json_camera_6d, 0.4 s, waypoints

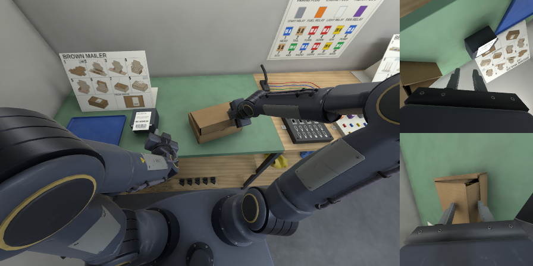R 150 -70 700, -15 11 98, 28 96 -6, 54. L -162 4 619, -25 -44 86, -83 -36 -43, 30. Base. Head -9 56. Camera 652, 0 -56 -83
{"right": {"position": [0.150, -0.070, 0.700], "rotation": [0.947, -0.267, 0.179, 0.282, 0.957, -0.063], "gripper": 0.054}, "left": {"position": [-0.162, 0.004, 0.619], "rotation": [-0.499, 0.823, 0.270, -0.828, -0.362, -0.428], "gripper": 0.030}, "base": [0.000, 0.000, 0.000], "head": [-0.158, 0.979]}

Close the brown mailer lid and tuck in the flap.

{"right": {"position": [0.150, -0.070, 0.699], "rotation": [0.948, -0.263, 0.180, 0.315, 0.854, -0.413], "gripper": 0.054}, "left": {"position": [-0.212, 0.004, 0.631], "rotation": [-0.807, 0.571, 0.150, -0.567, -0.676, -0.471], "gripper": 0.030}, "base": [0.000, 0.000, 0.000], "head": [-0.160, 0.978]}
